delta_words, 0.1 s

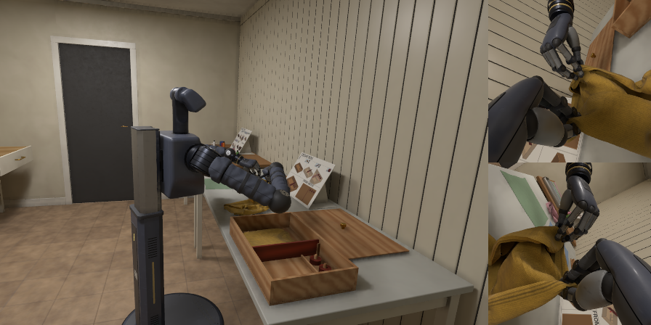R 161 443 1580, 23 81 54, -41 -42 81, 0, tips 11 37 124, 20 48 125, 3 50 127, -12 47 122, -28 49 110. L 92 443 1682, 58 81 1, -60 42 68, 0, tips 15 -36 125, 23 -51 126, 4 -51 126, -12 -47 121, -27 -48 109. Base. Camera 605, 1 21 98, 100 -4 0

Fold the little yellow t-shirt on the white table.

R right 15 down 10 away 10 tipnear 1 tipleft 2t505519493i499489496m501491495r500500500l500500500 L right 15 down 10 away 10 tipnear 1 tipleft 2t502478492i497513495m501507496r500500500l500500500 B500500500
